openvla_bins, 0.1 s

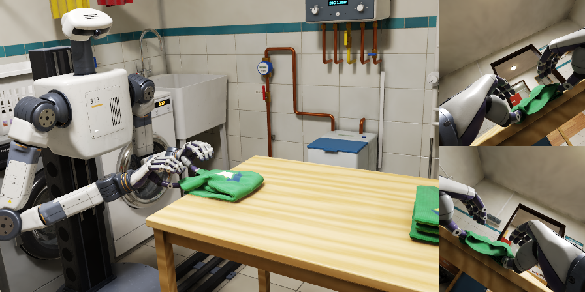R -123 92 1387, 94 32 -10, 27 -90 -34, 40, tips 15 19 124, 21 74 125, 4 74 125, -13 75 122, -28 77 109. L -58 61 1478, 55 51 -66, -13 83 53, 40, tips 15 -19 124, 21 -75 125, 4 -74 125, -13 -75 121, -27 -77 109. Base. Camera 1314, -7 -96 -28

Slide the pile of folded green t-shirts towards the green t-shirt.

126 129 127 128 128 128 106 128 128 128 128 128 128 128 128 128 128 128 128 128 128 128 128 128 130 128 128 128 108 128 128 128 128 128 128 128 128 128 128 128 128 128 128 128 128 128 128
